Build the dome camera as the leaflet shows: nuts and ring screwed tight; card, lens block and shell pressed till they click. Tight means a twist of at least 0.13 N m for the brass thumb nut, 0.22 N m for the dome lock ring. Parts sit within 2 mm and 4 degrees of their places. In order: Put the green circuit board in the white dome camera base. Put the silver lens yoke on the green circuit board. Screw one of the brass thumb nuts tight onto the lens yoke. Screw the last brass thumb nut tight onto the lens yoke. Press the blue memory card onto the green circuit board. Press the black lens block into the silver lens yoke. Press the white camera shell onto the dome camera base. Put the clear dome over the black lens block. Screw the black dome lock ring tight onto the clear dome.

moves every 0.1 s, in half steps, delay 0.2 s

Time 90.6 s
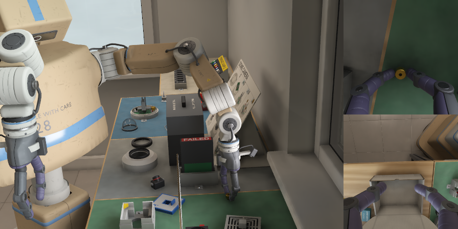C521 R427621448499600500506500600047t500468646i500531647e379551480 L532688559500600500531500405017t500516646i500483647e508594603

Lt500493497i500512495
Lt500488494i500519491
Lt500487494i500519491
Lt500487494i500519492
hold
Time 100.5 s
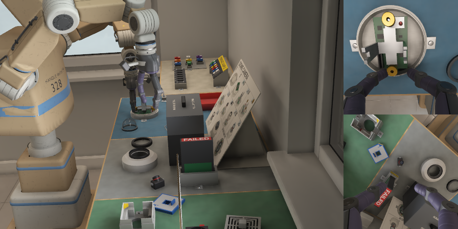C521 R476621583499600500443500582047t500468646i500531647e419551580 L449682739500600501502501400031t500520645i500472648e430585781

L438496516e471504531
L444498472t500494499e509494490
L481498441t500493499
L529498448t500498500i500499500
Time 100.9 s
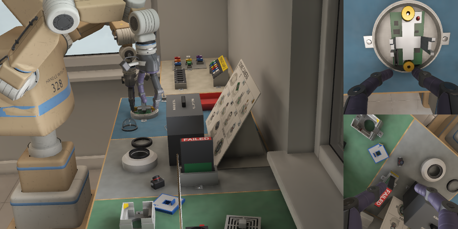C521 R476621583499600500443500582047t500468646i500531647e419551579 L443682746500600500501500400028t500524646i500479646e423586788

L558498483t500500501
L547498530498500499500t500501500
L520496557i500509499
L467498550i500506499e459522550
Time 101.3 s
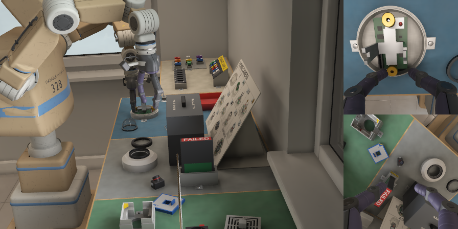C521 R476621583499600500443500582047t500468646i500531647e419551580 L449682739500600501502501400033t500521646i500471648e429585780

L436496515i500502500
L443500473
L483500442t500494499
L531498449t500498500
